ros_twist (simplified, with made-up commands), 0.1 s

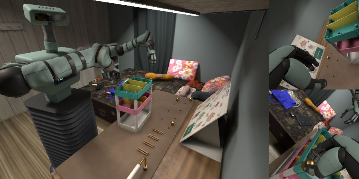R 471 -41 1093, 0 1 -100, 16 99 1, 11, tips 13 27 104, 18 50 105, 4 51 105. L 588 305 1128, 5 -7 -100, -58 81 -9, 30, tips 13 -18 104, 18 -61 105, 3 -61 105. Base. Camera 786 -606 1374, -31 84 -44, 94 33 -2

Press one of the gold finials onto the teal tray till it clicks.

right_twist: {linear: {x: 0.000, y: -0.004, z: -0.006}, angular: {x: 0.00, y: 0.00, z: 0.00}}
right_gripper: {position: 0.000}
right_thumb: {thumb_x: -0.001, thumb_y: 0.010, thumb_z: -0.005}
right_index: {index_x: 0.000, index_y: 0.000, index_z: 0.000}
right_middle: {middle_x: 0.000, middle_y: 0.000, middle_z: 0.000}
left_twist: {linear: {x: 0.000, y: 0.000, z: 0.000}, angular: {x: 0.00, y: 0.00, z: 0.00}}
left_gripper: {position: 0.030}
left_thumb: {thumb_x: 0.000, thumb_y: 0.000, thumb_z: 0.000}
left_index: {index_x: 0.000, index_y: 0.000, index_z: 0.000}
left_middle: {middle_x: 0.000, middle_y: 0.000, middle_z: 0.000}
cmd_vel: {linear: {x: 0.000, y: 0.000}, angular: {z: 0.00}}
